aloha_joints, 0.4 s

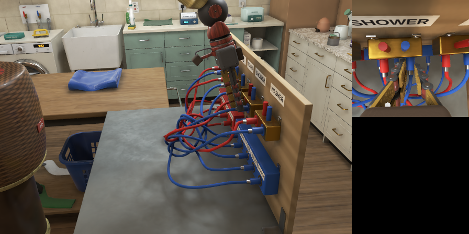R joints 7 47 19 63 -9 35 1, 835 -123 270, 27 -13 -95, -3 -99 13, 16. Torso joints 477. Base. Camera 593 -995 664, 5 90 -44, 100 -8 -4
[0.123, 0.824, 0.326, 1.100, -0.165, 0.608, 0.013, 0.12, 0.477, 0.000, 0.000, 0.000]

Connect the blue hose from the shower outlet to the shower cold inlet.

[0.166, 0.858, 0.300, 1.066, 0.060, 0.621, -0.188, 0.00, 0.477, 0.000, 0.000, -0.002]
